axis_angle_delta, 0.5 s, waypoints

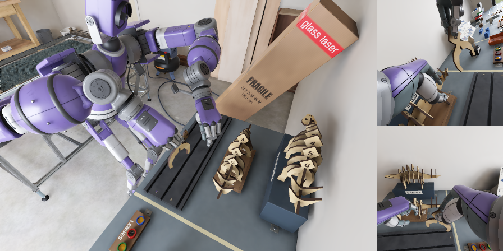R 539 -208 245, 12 48 -87, 95 -29 -3, 0, tips 15 40 124, 16 57 125, 7 44 69, -10 41 61. L 575 -97 149, 19 -19 -96, -74 62 -26, 15, tips 15 -26 125, 15 -67 125, 6 -44 74, -10 -40 66. Base. Camera 759 -493 640, -39 60 -70, 85 52 -2

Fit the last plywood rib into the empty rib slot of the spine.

right position: 3.8 4.6 2.7; rotation: -0.03 -0.03 -1.00 21.5; gripper: 0.0; thumb: 0.0 0.5 -0.2; index: 0.0 -0.4 -0.2; middle: 0.0 0.0 0.1; ring: 0.0 -0.1 0.0
left position: -5.6 3.2 0.0; rotation: -0.49 0.42 0.77 22.5; gripper: 1.5; thumb: 0.0 0.0 0.0; index: 0.0 0.0 0.0; middle: 0.0 0.0 0.0; ring: 0.0 0.0 0.0
base: 0.0 0.0 0.0
